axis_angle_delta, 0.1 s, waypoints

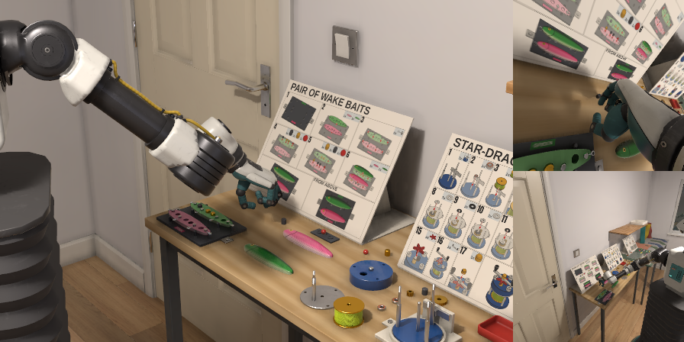R 293 -609 39, 1 0 -100, -5 -100 0, 8, tips 17 31 107, 18 63 108, 6 44 74, -9 40 66, -21 39 59. Base. Camera -1388 -242 837, 91 -19 -38, -22 -98 -2

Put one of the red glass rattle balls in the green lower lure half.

position: -3.1 -4.4 0.0; rotation: -0.04 0.06 -1.00 9.2; gripper: 0.8; thumb: 0.0 0.0 0.0; index: 0.0 -0.1 0.0; middle: 0.0 0.0 0.0; ring: 0.0 -0.1 -0.1; little: 0.0 0.0 0.0
base: 0.0 0.0 0.0
